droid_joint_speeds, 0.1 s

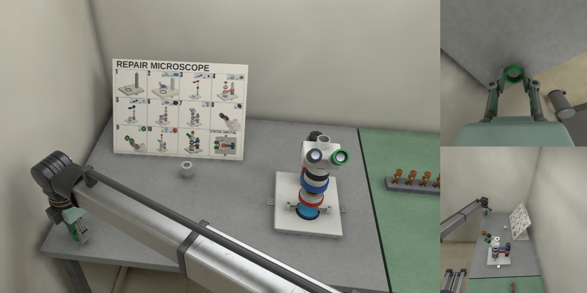R joints 26 88 253 253 0 -88 95, 920 -418 33, 0 0 -100, -86 51 0, 33. Torso joints 587. Base. Camera 486 142 891, 9 -73 -67, -99 -12 1

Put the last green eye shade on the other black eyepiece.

[0.04, 0.11, -0.065, -0.065, -0.13, -0.02, 0.04, 0.76, 0.000, 0.000, 0.000, 0.00]
